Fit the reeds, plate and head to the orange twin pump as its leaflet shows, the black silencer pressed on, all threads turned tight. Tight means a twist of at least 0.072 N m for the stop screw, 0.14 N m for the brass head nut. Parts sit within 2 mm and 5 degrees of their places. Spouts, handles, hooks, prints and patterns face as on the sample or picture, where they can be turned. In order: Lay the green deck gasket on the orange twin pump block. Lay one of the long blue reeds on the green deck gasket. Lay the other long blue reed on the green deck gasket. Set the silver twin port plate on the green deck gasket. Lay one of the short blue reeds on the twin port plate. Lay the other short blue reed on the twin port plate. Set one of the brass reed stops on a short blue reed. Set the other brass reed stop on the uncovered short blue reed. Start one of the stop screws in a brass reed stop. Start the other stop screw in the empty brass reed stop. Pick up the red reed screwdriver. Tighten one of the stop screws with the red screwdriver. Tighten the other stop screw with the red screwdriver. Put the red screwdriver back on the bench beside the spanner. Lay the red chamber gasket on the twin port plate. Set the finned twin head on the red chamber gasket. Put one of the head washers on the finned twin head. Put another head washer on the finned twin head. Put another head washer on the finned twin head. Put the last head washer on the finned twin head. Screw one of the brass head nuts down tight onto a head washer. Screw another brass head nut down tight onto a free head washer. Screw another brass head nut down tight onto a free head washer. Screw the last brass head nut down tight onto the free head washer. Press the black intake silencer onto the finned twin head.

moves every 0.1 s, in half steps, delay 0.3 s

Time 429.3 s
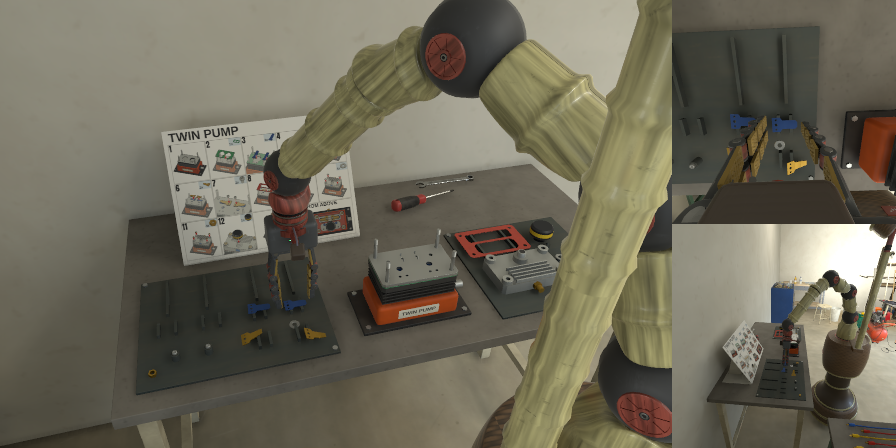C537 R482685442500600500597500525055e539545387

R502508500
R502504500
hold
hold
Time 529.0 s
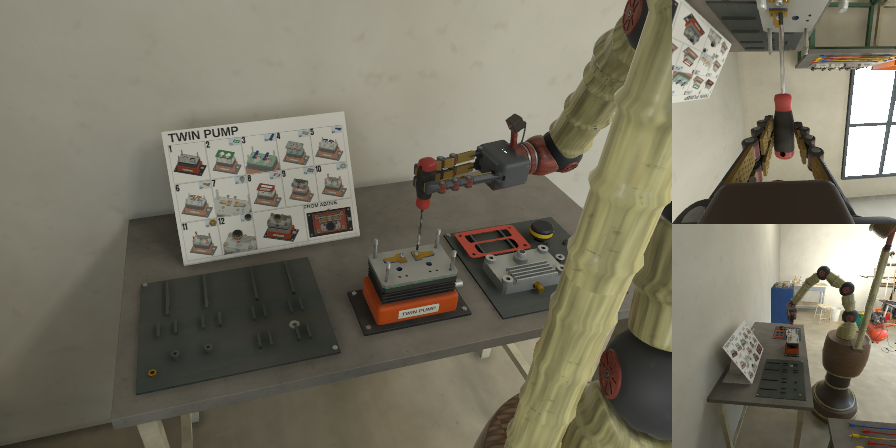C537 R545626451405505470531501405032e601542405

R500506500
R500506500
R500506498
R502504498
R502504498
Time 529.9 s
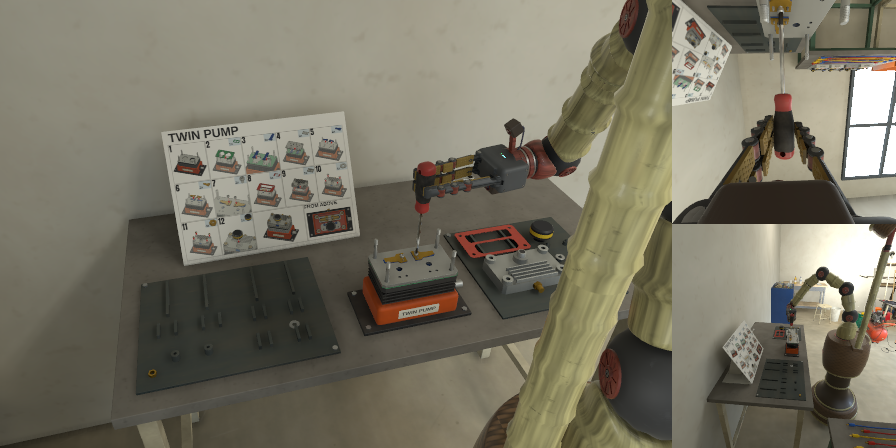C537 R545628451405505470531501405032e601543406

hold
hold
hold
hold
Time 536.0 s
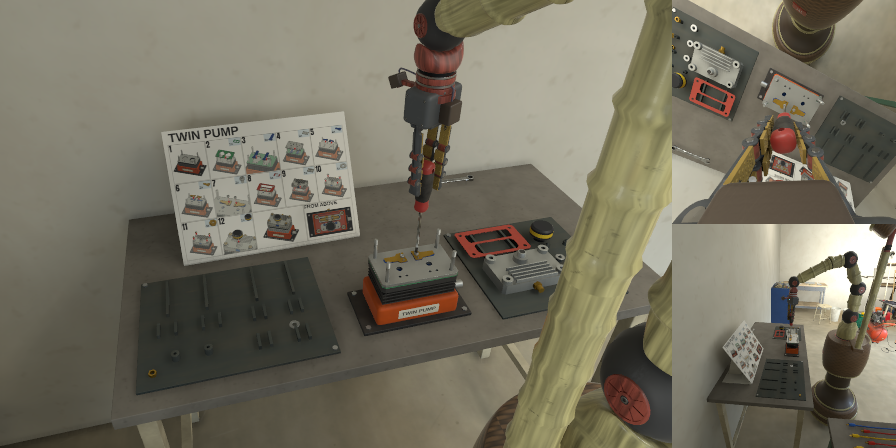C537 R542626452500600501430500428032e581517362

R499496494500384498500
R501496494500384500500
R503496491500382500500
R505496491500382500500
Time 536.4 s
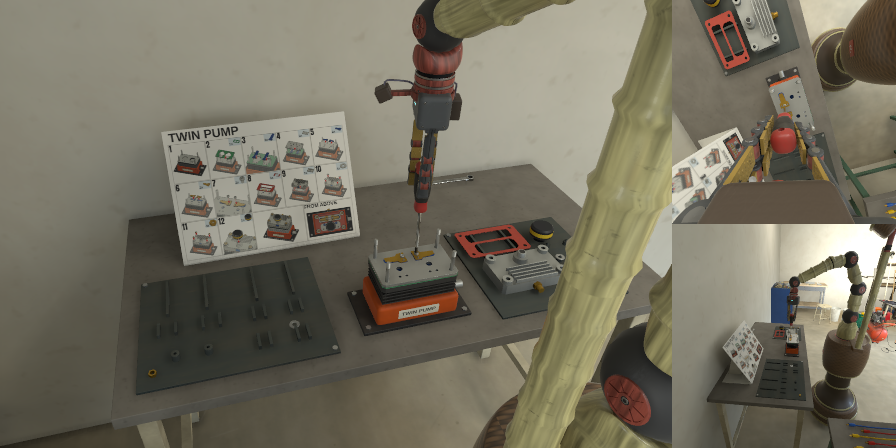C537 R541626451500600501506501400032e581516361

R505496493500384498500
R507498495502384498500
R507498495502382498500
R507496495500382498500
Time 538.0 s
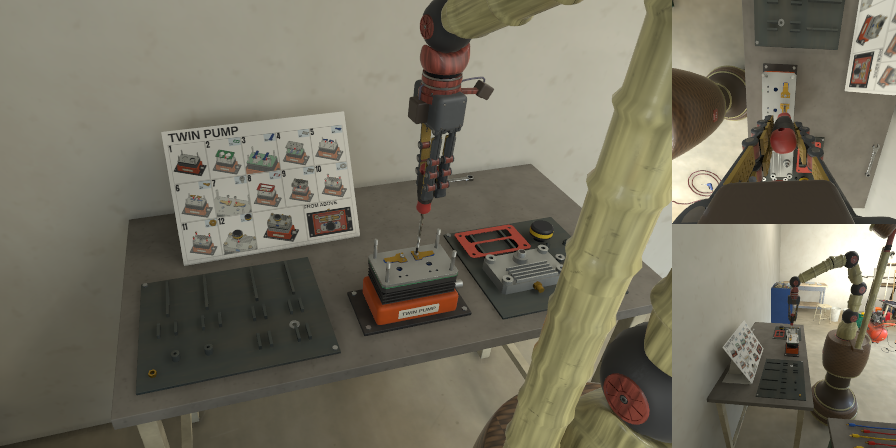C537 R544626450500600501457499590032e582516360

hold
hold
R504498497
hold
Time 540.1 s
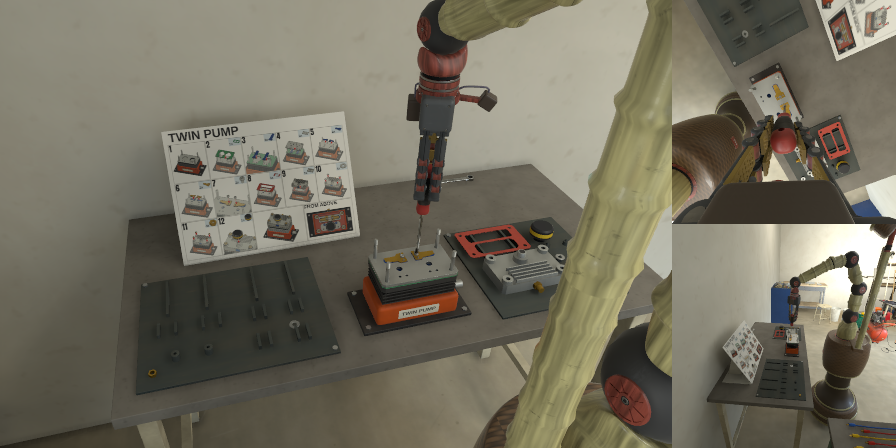C537 R543627449501600501527499596032e582516360

R498500500500618502500
R500500500502618502500
R500500500502618502500
R502500502502618502500
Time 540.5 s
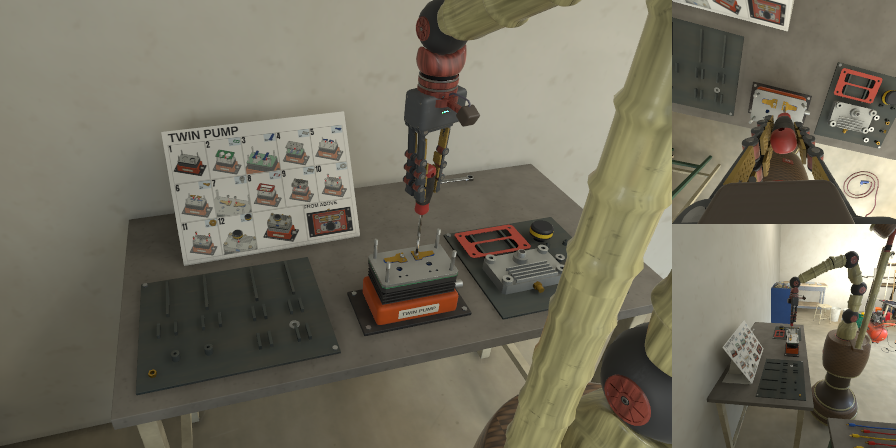C537 R542627449500600500591500540032e581516361

R502500502502618502500
R502500502502618502500
R502500502502618502500
R504500501502618500500
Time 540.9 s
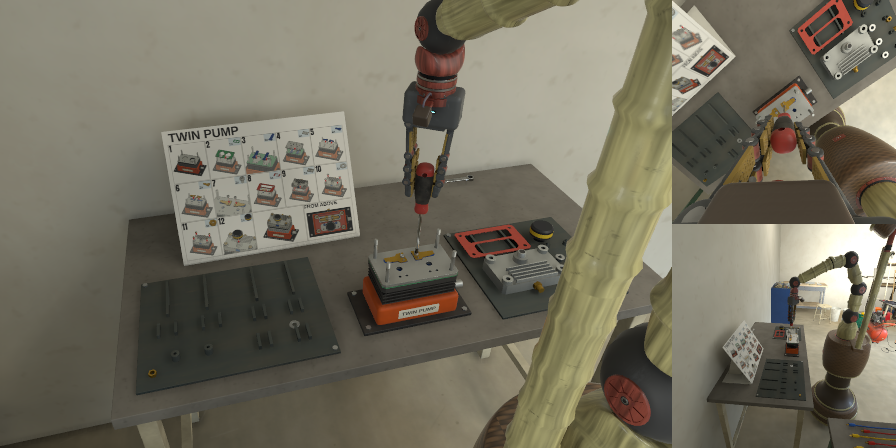C537 R542627450500600500589500455032e581517361

R504500501500616500500
R504500501500616500500
R504500501500618500500
R504500501502618500500
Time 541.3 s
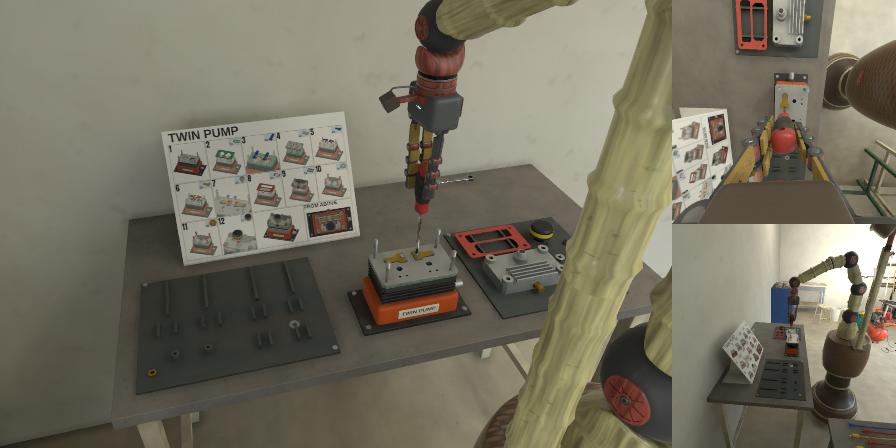C537 R542627450499600500532501405032e581517361

R504500501502610502500
R504496501502570502500
R504492499502518500500
R500492498502456500500
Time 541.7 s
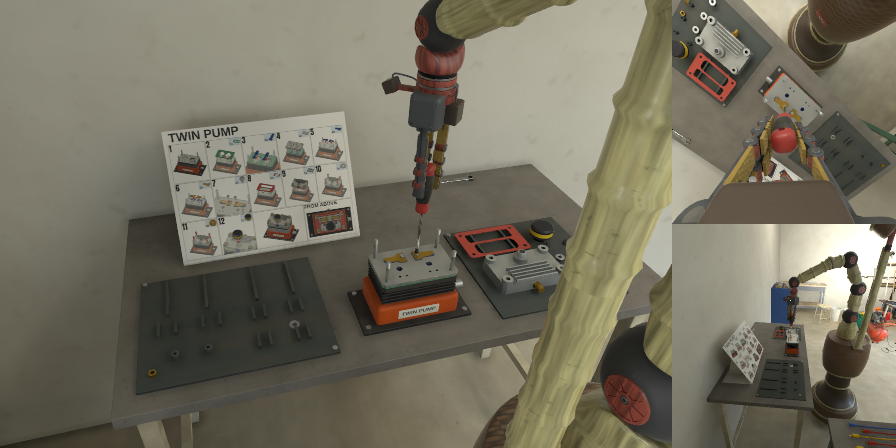C537 R542627451500600500439500420032e581517362

R499494496502408500500
R499496494502386500500
R499498494502384500500
R499498492502384498500
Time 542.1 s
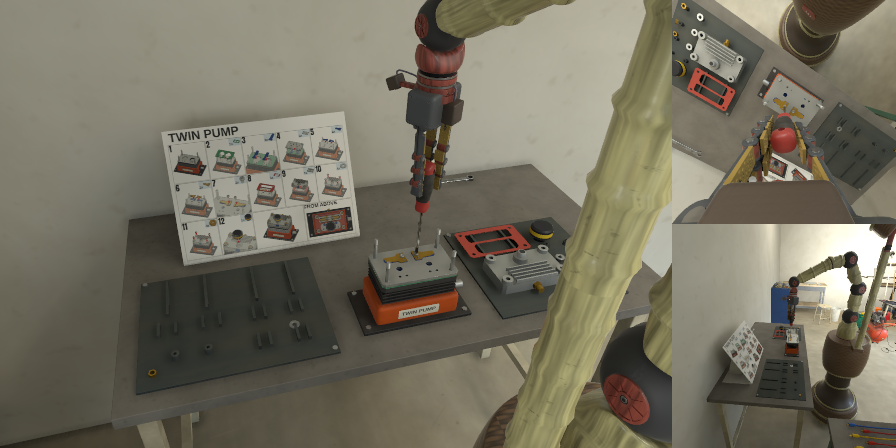C537 R542626451500600501442500418032e581517362

R501498492502384498500
R501496494500382498500
R503496493500382498500
R505496493500384500500
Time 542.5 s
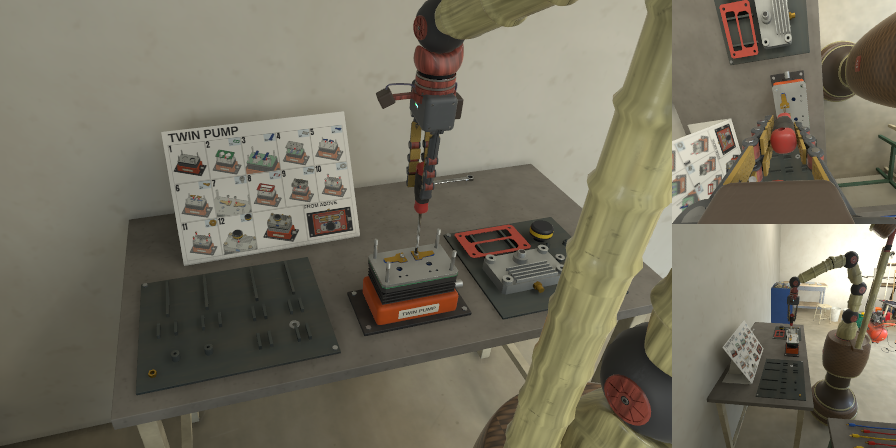C537 R541627451500600501515501401032e581517361

R507496493500384500500
R507496493500382498500
R507498495500382498500
R508498497500384498500
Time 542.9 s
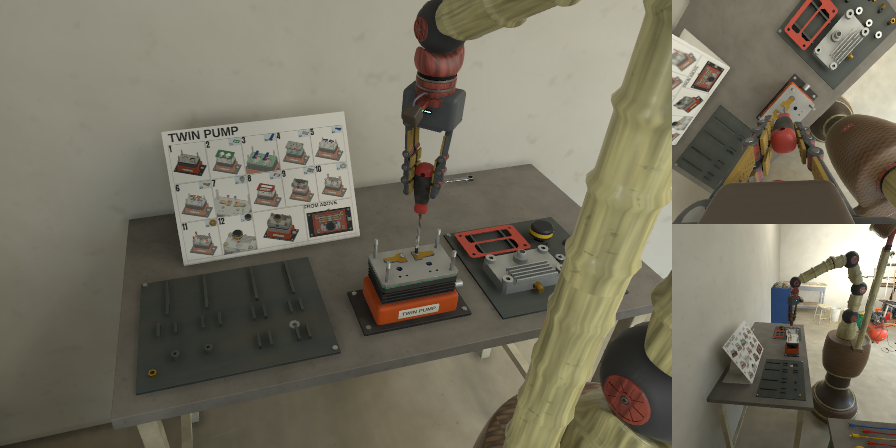C537 R542626449500600501591501458032e582516360

R508496499500384498500
R510496498499382496500
R508498501500382498500
R506498501500382498500
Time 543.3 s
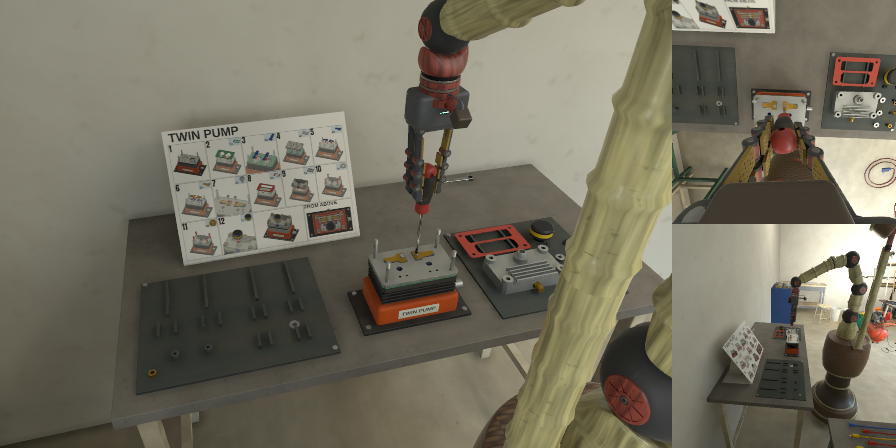C537 R543626449499600501590500543032e582516359

R506498501500382498500
R507496503500384498500
R507496503500384498500
R505496503502382498500
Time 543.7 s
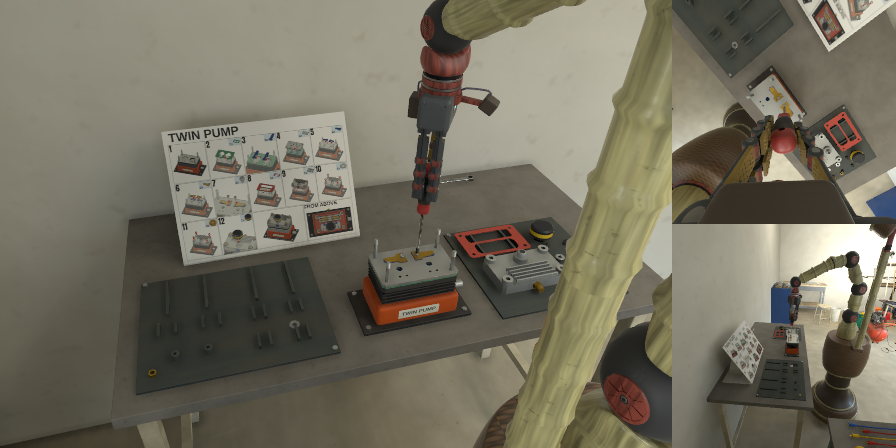C537 R544626449500600501524499597032e582516359

R503498504502390498500
R502498502502432498500
R502498500502476498500
hold
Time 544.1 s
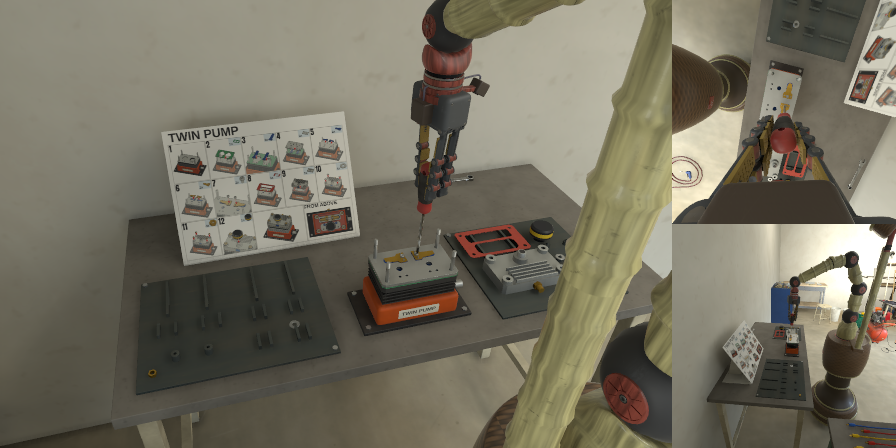C537 R544626450499600500441499581032e582516360

hold
R504500499
R504502499500508500500
R504502497500548500500
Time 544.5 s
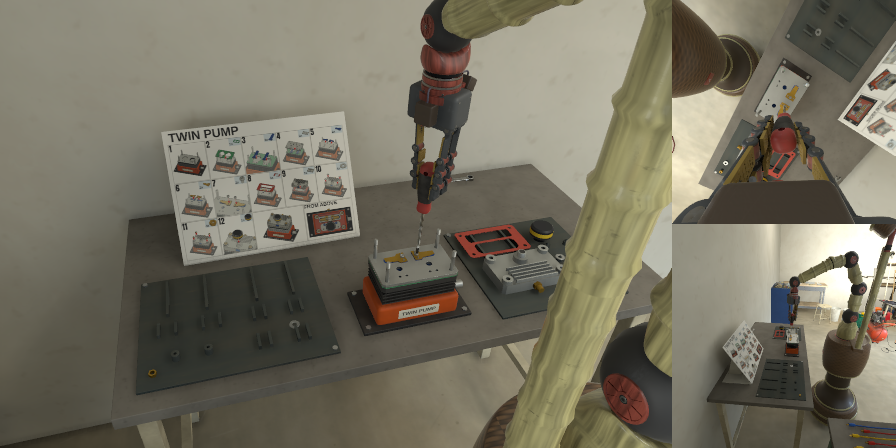C537 R544626451499600500426499568032e582516361

R501500494500592498500
R499500492500612498500
R499500494500618500500
R499500496500618502500
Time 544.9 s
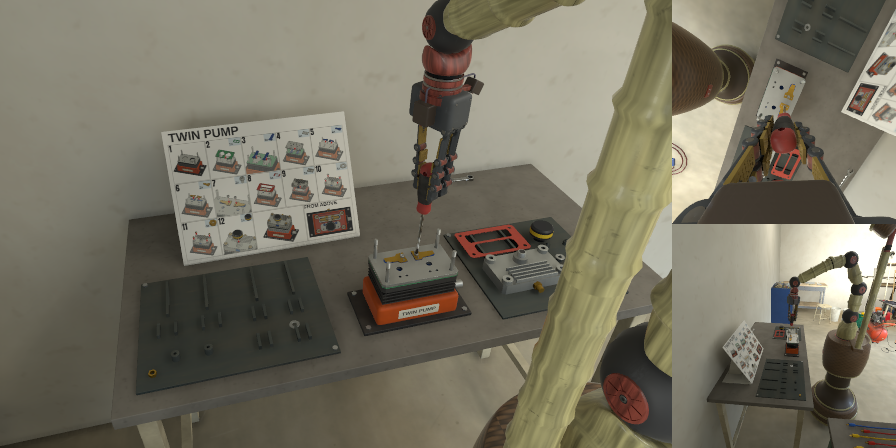C537 R544627451499600500445499583032e582517361

R500500498500618502500
R500500500500618502500
R500500500500618502500
R500500500502618502500
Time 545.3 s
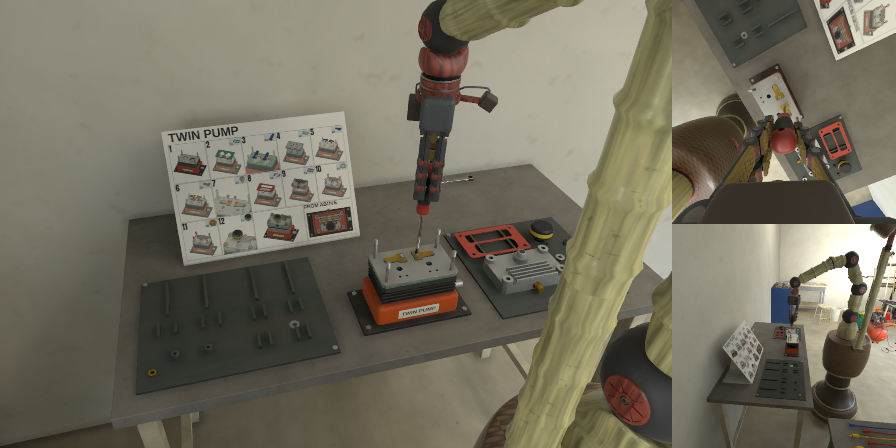C537 R543627450500600501518499598031e582516360

R500500500502620502500
R502500502502620502500
R502500502502618500500
R502500502502618500500
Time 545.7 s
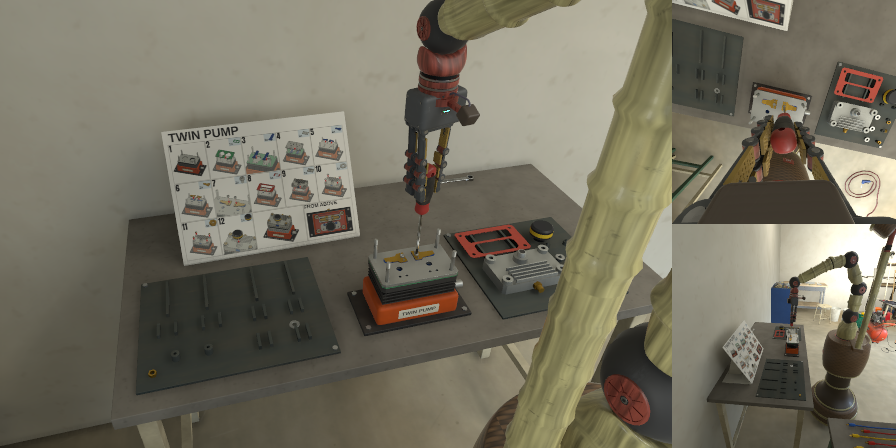C537 R543627450500600500592500540032e581517361

R504500499502618500500
R504500499502618500500
R504500499502618500500
R504500501500618500500
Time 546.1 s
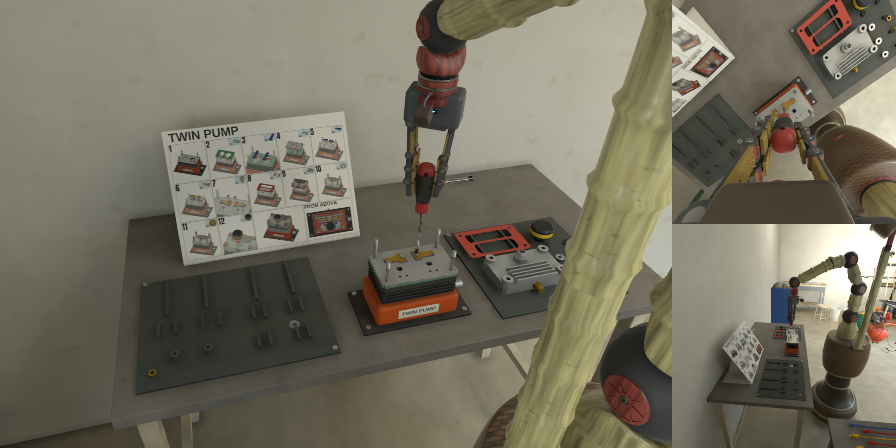C537 R542627450500600500589500454031e581517361

R504500501500618500500
R504500501502618500500
R504500499502618500500
R504500501502620500500
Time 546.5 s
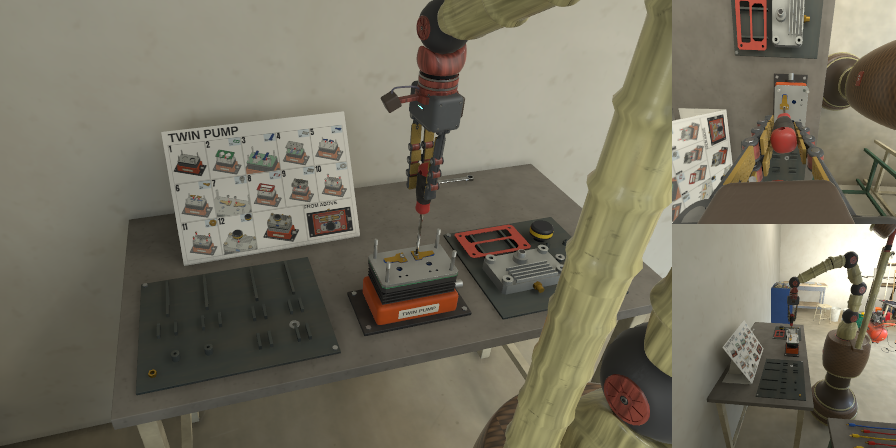C537 R543627451499600500522500402031e581517362

R504500501502612500500
R504496501502570500500
R502492500502516500500
R502492500504456499500
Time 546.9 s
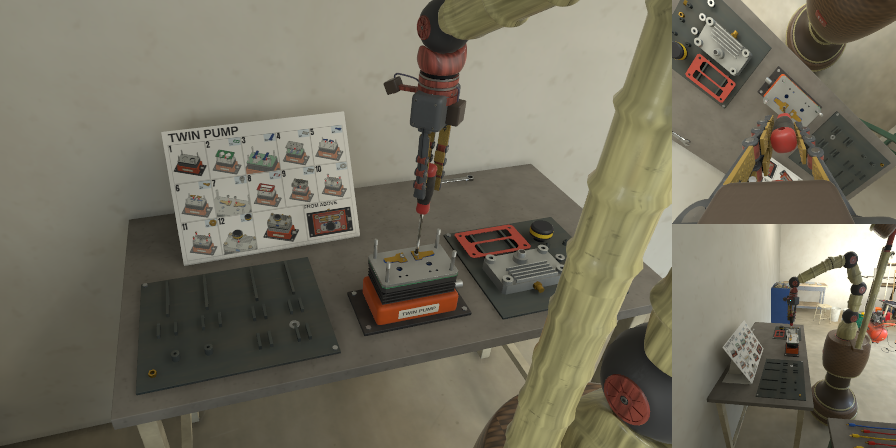C537 R543627451499600500439499421031e581517362

R500494498504408497500
R499496496502388500500
R499498494502384500500
R499498494500384500500
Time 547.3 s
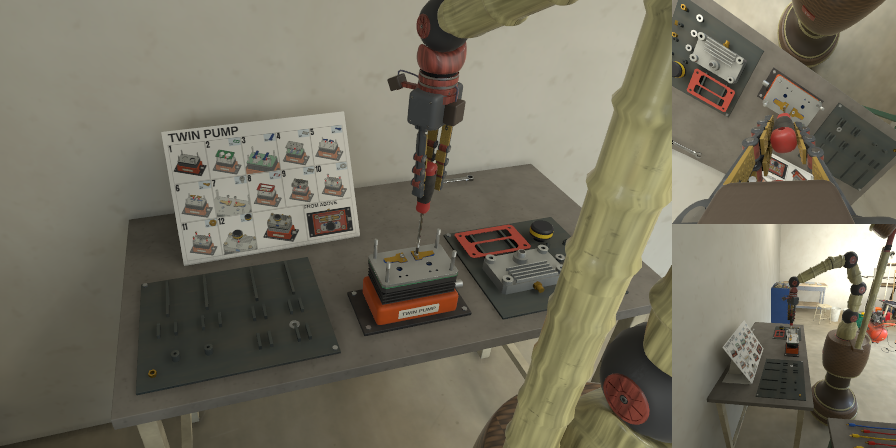C537 R543626451500600500442500418031e581517362

R501498494500384500500
R503496493500384500500
R505496493502382500500
R505496493502382500500
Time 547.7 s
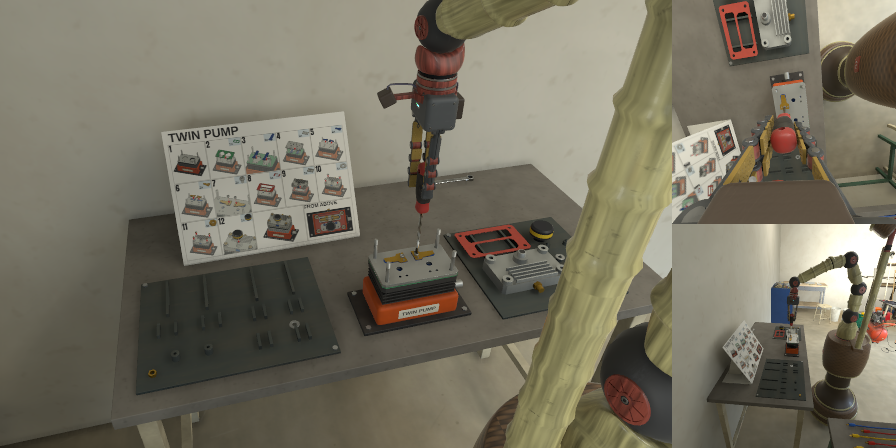C537 R542627451500600501525501403031e581517361

R505496495500382498500
R505496495500382498500
R506498497500384498500
R508496497500384498500
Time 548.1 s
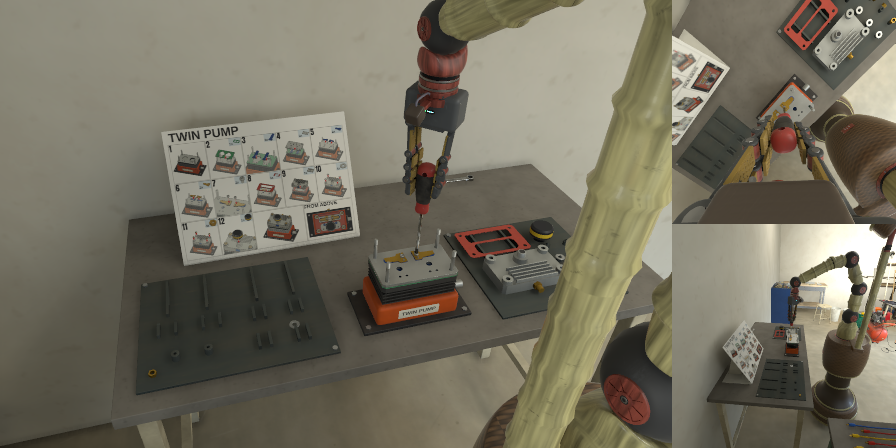C537 R542627450499600501585501448031e582516360

R508496497499382496500
R508498499499382496500
R506498501500382498500
R506498501500384498500
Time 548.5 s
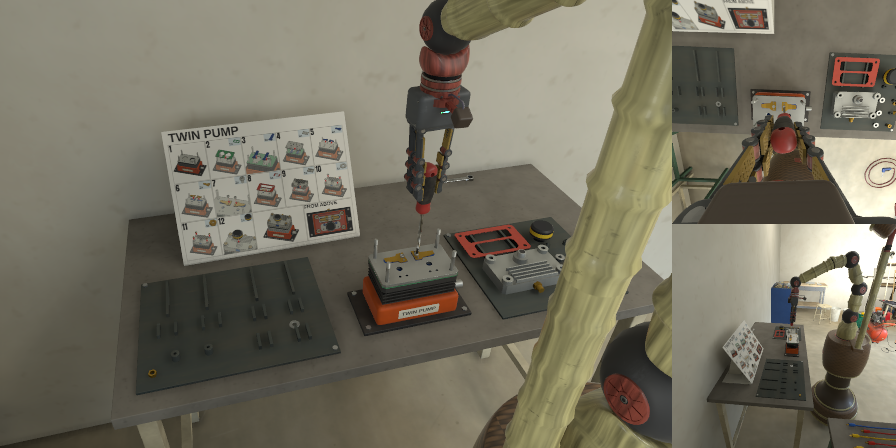C537 R543626449499600501590500543031e582516359

R506498501502384498500
R504498501502382498500
R505498503502382498500
R503498504504382497500
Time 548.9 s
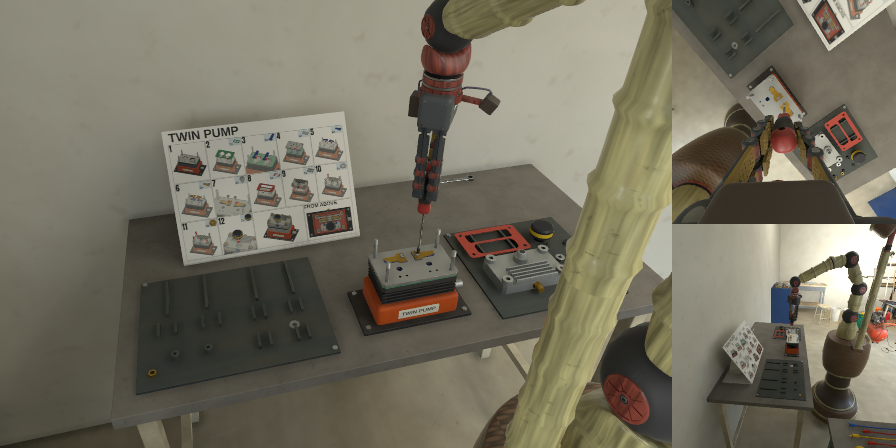C537 R544626450499600500525500597031e582516360

R503498504504390497500
R502498502504432497500
R504498501504476499500
R504498499
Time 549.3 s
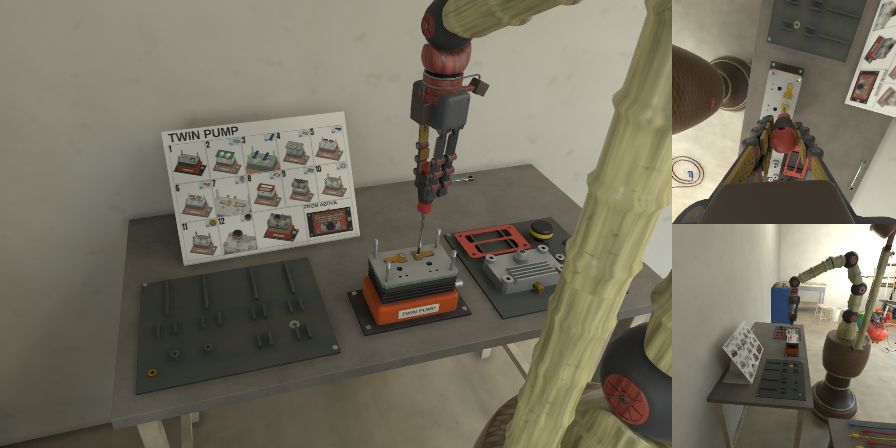C537 R544626450499600499450500587031e582517361

hold
R502498500
R500496502
R496494503
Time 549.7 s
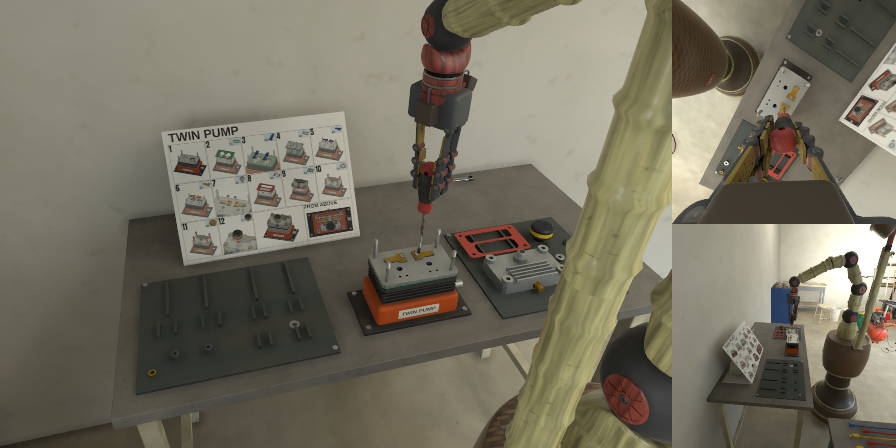C537 R544626451499600499426500568031e582517361

hold
hold
R503500495
R504506497500508500500
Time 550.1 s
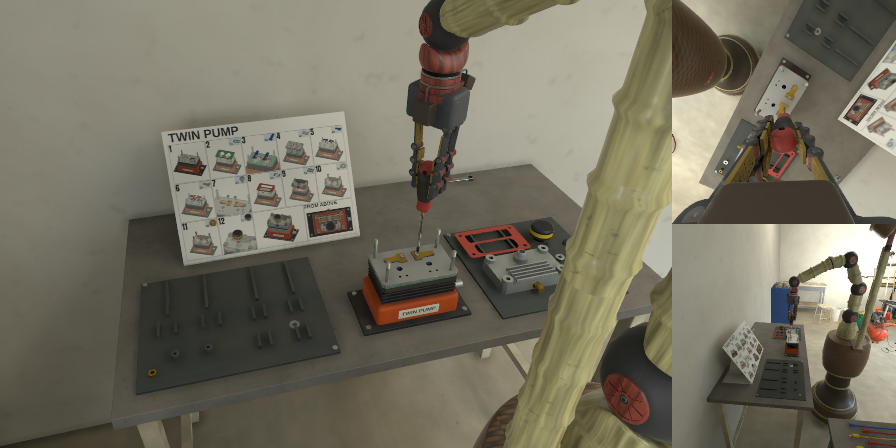C537 R544626451500600500426500568031e582517362

R504504497500548500500
R501506496500592502500
R501506496500614502500
R501506496498618502500
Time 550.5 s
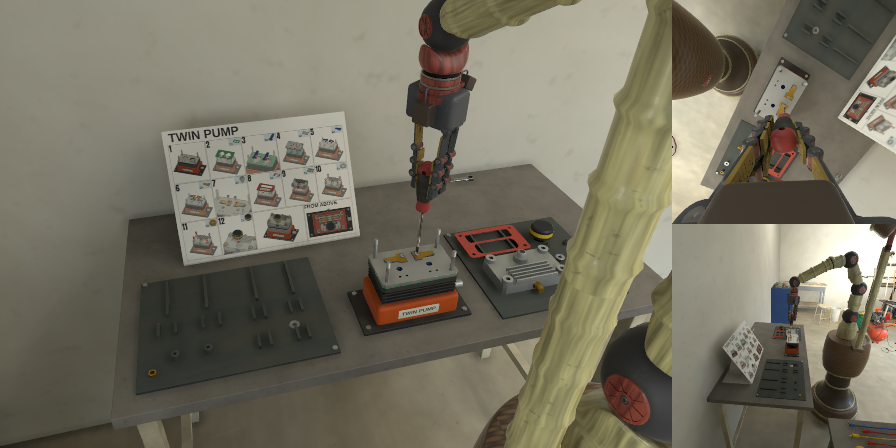C537 R543626451500600501431499572031e582517361

R500506498498618502500
R500506498498618502500
R501506496501620504500
R501506496501620504500
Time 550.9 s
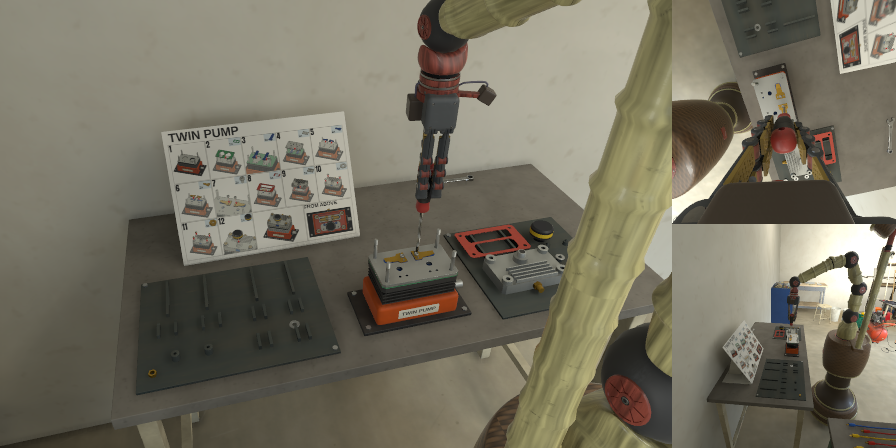C537 R543626451500600501507499600031e582517361

R502506498501618504500
R502506498500618502500
R502506498500620502500
R502502498499618504500
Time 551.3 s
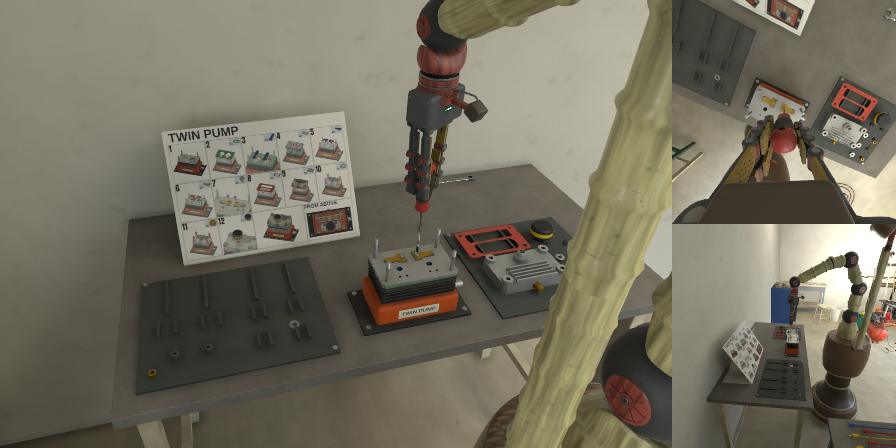C537 R543626451500600501581499558031e581517361

R502496498499618504500
R502496498499618504500
R500496498499618504500
R500496498499618504500
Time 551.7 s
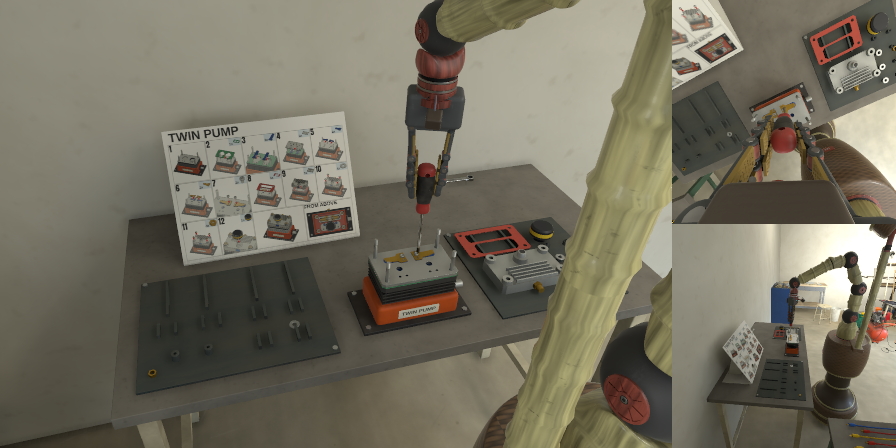C537 R543628451501600501597500474031e581517361

R500496498501616504500
R502496498501616504500
R502496498499618506500
R502496500499618506500
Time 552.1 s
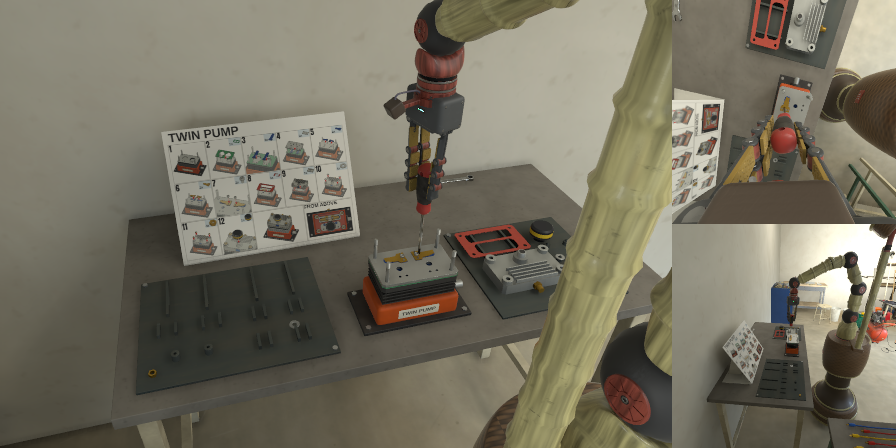C537 R543628451501600501541500409031e581517362

R502496500499618504500
R500496500499610504500
R500492498501568504500
R500488498501516504500
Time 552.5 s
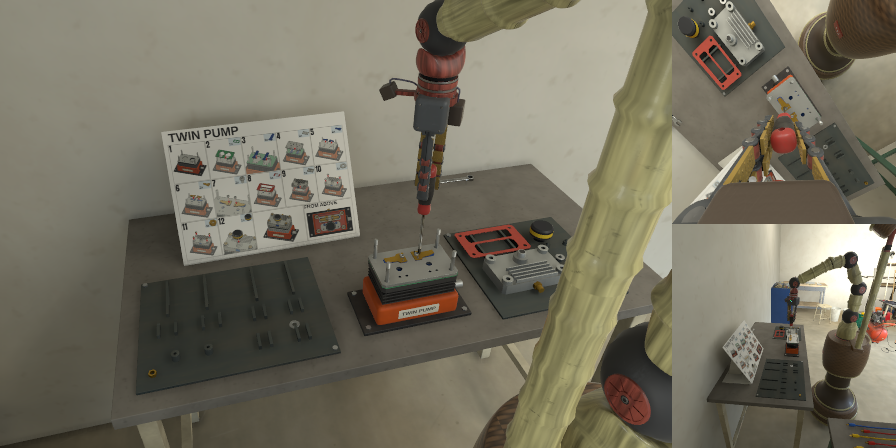C537 R543628451501600501456501410031e581517362

R500488498499456504500
R500494498498408502500
R499498496498386502500
R499498496500384500500
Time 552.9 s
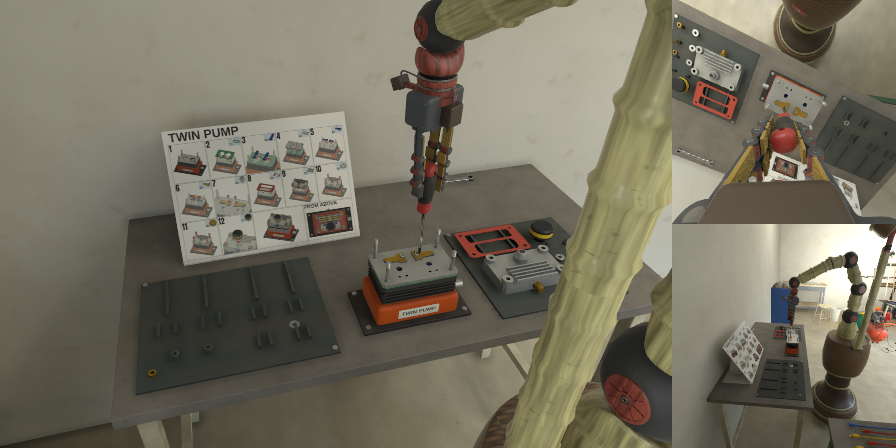C537 R543627451502600501425502434031e581517361

R499498496500384500500
R501498496498382500500
R503496495498382500500
R503496495498384500500
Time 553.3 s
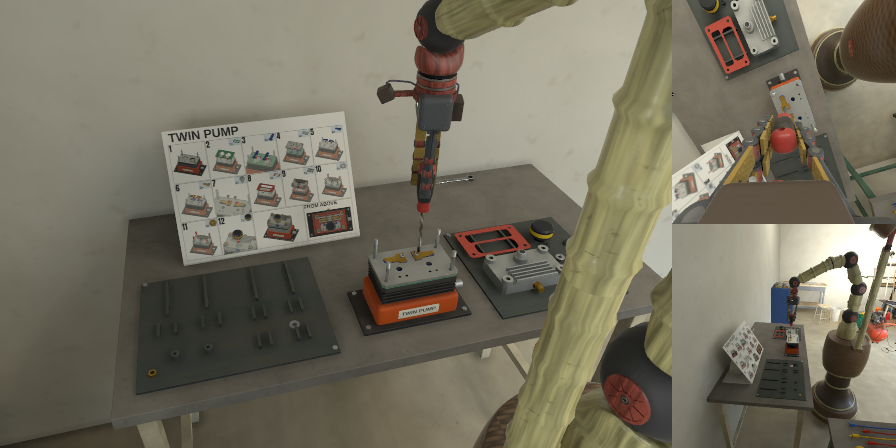C537 R542627451501600502502502400031e581517361

R503498495500384500500
R503498495500382498500
R505496495498382498500
R506496497500382498500
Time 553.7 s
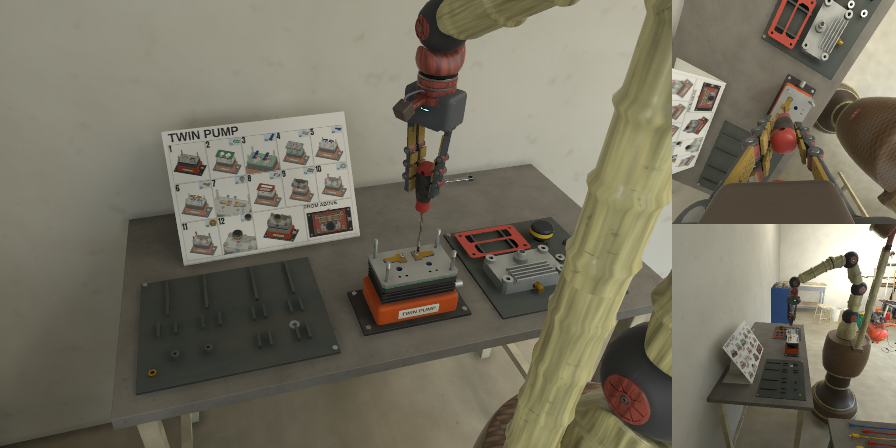C537 R542627451500600501578501438031e581517361

R506496499500382498500
R506496499499384496500
R506496499501384496500
R506496499501382496500
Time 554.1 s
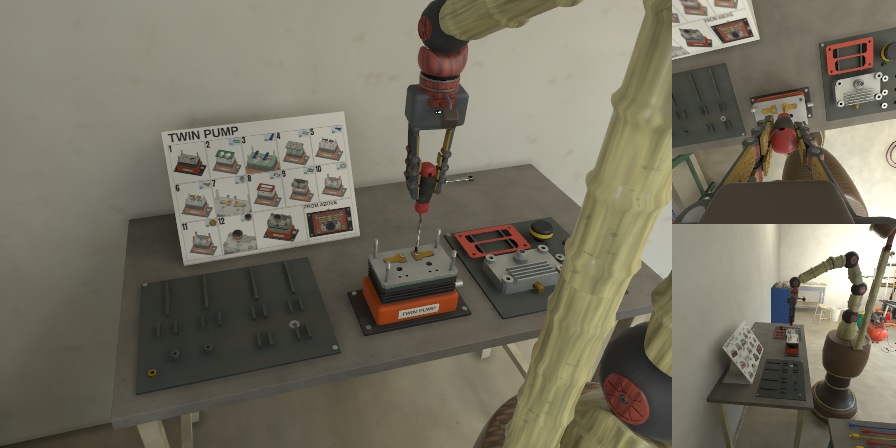C537 R543627450499600501598501522031e582517360

R506496499501382496500
R506496501503382495500
R506496501503382495500
R506496501503382495500
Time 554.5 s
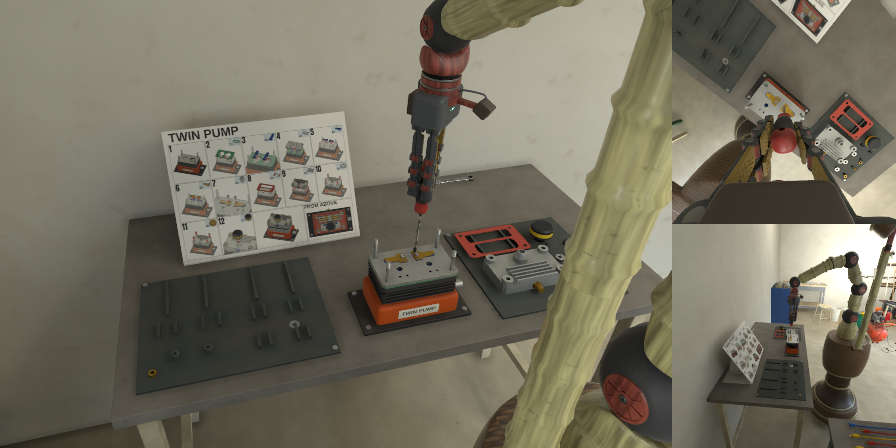C537 R543627450498600500546501589031e582517361

R504496501505382495500
R502496502505390495500
R502496502504432497500
R502496502504476497500
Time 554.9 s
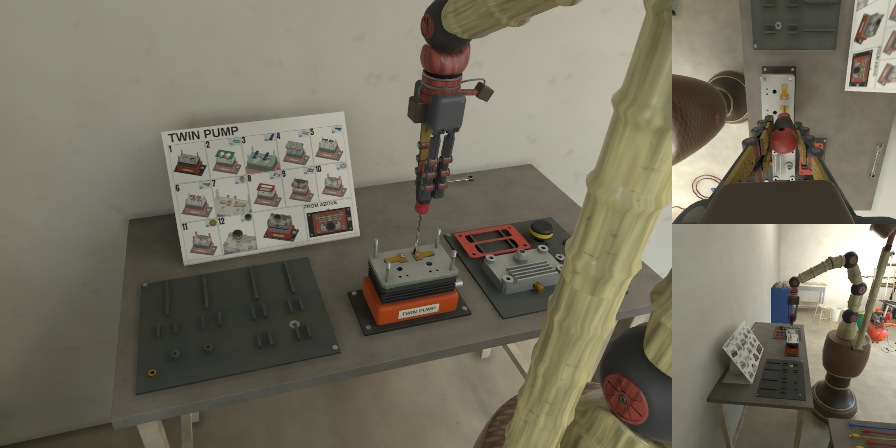C537 R543627451498600499461500592031e582517361

hold
R502496500504500499500
hold
hold
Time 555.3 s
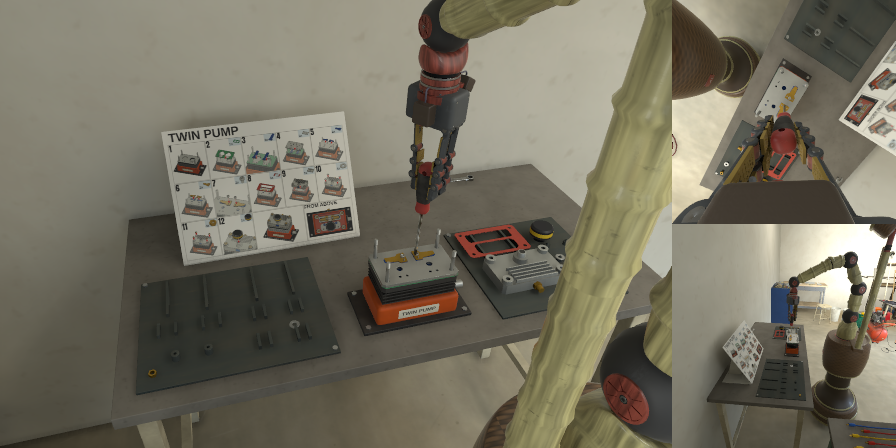C537 R543627451500600499427500568031e581517362

R507494503
R509490505
hold
R504494501
R502502498
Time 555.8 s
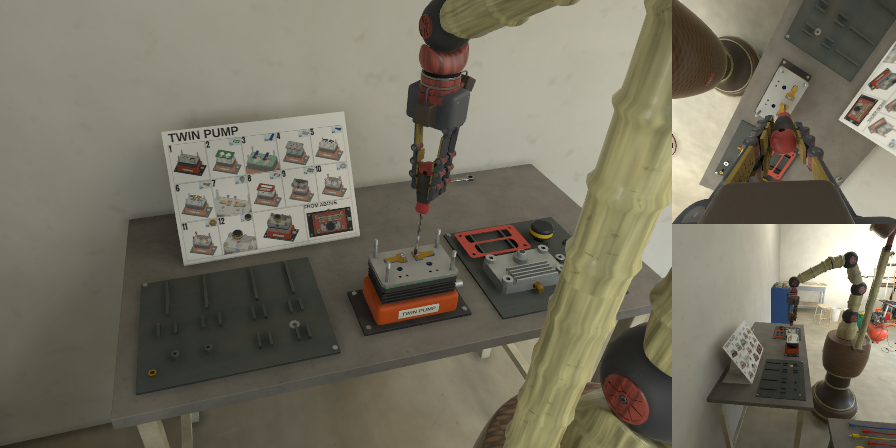C537 R544627451500600499427500568031e581517362

R501508496500508500500
R503506493500548502500
R502506489500592502500
R500506490498614502500
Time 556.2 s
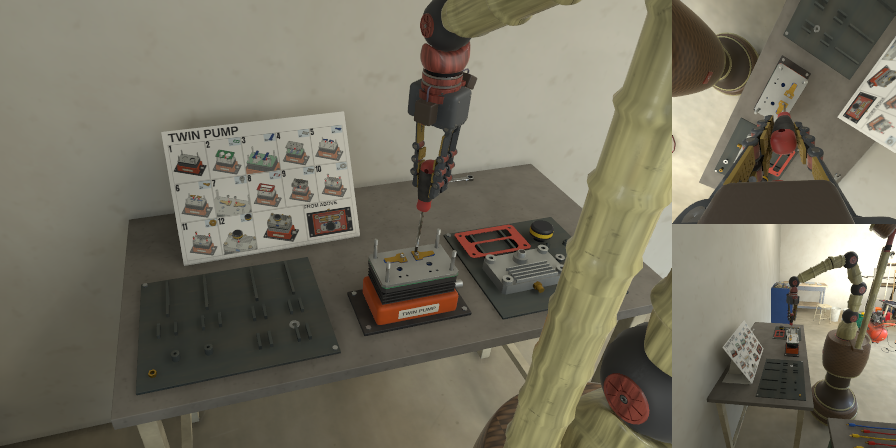C537 R544626452500600501427499569031e582517361

R499506492499618504500
R499506492501618504500
R499508492501618504500
R497508494501618504500
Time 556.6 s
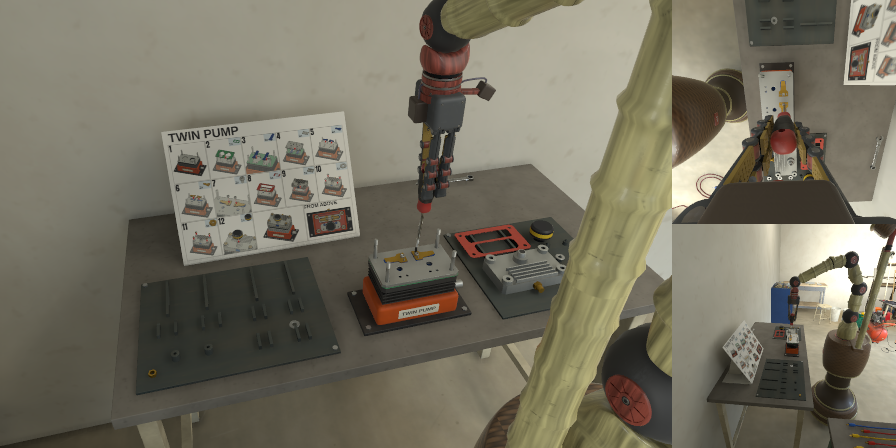C537 R544626451501600501475499597031e582517361

R497508496501618504500
R497508496501620504500
R497508496500620502500
R498508498500618502500
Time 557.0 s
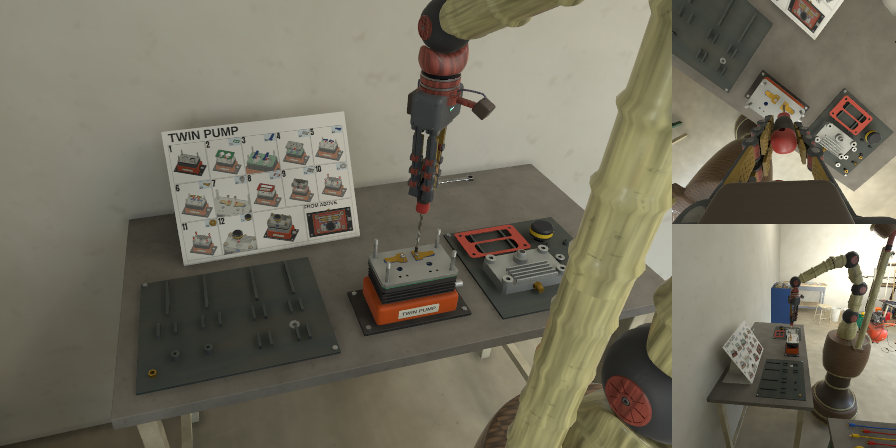C537 R543626449500600501566499575031e582517360

R498508498501618504500
R498508500503618504500
R498508500503618504500
R498508502503618504500
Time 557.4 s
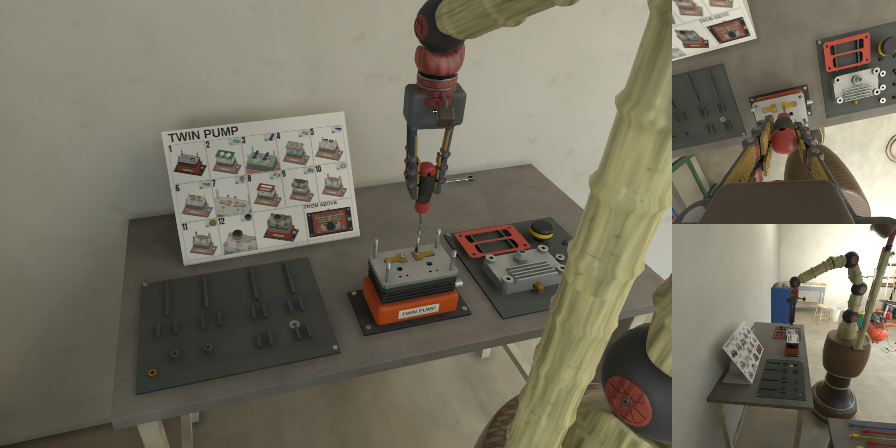C537 R542626450501600500600499496031e581517361

R499508504503618504500
R499508504503618504500
R499508506503620504500
R501508506503620506500
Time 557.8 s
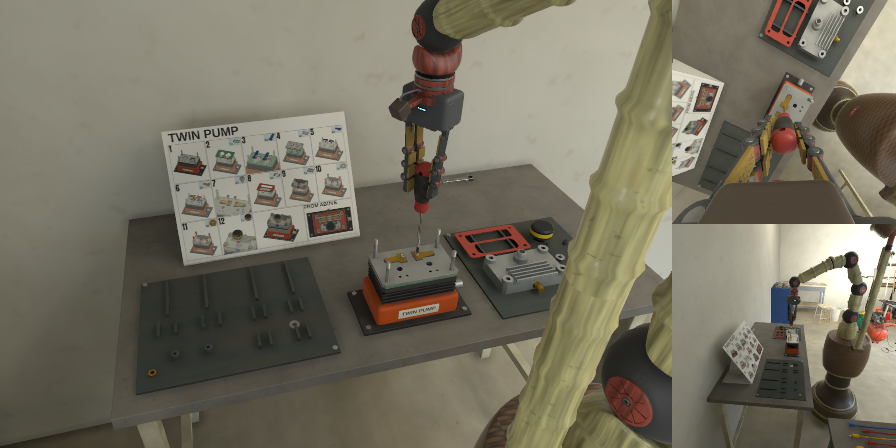C537 R541626450501600500561499421031e581517362

R503508506505618503500
R505508503505618503500
R505506503504610501500
R504504501502570502500
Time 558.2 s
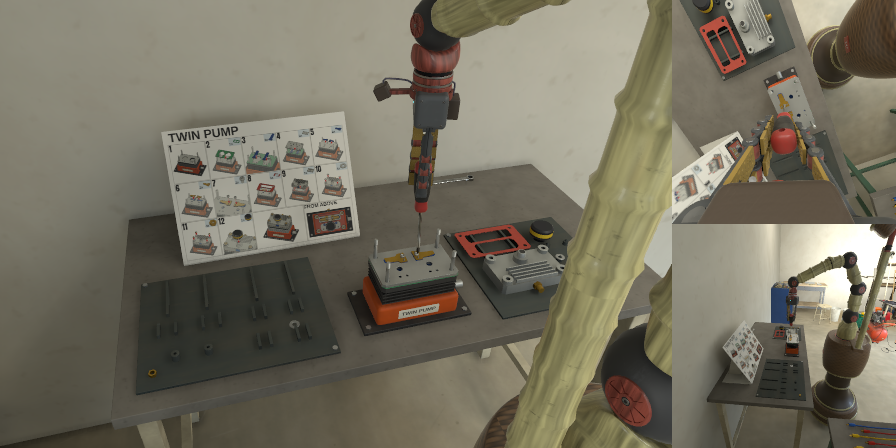C537 R541626452500600499478499402031e580517363

R504500499502518502500
R501498496502458502500
R499498492502410500500
R498498490502388498500
